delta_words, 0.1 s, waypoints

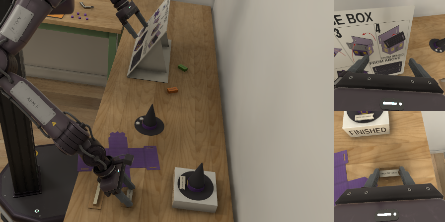R 8 937 716, 57 82 -3, -5 0 -100, 56. L -18 760 1484, 67 71 -23, -33 0 -94, 110. Base. Camera 965, 8 63 77, 99 -13 0

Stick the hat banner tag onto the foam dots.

R up 1 tipaway 0 close 3 L away 1 cw 1 B499500500
